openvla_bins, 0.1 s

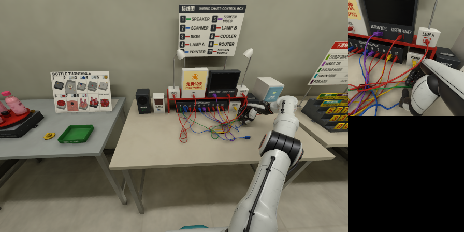R 467 34 968, -48 71 52, -1 -60 80, 3, tips 24 49 154, 25 84 156, 9 62 105, -14 57 94, -30 55 85. Base. Head -3 37. Camera 622, 0 -80 -60

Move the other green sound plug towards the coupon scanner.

128 128 130 129 128 128 5 128 128 128 128 128 128 128 128 128 128 128 128 128 128 128 128 128 128 128 128
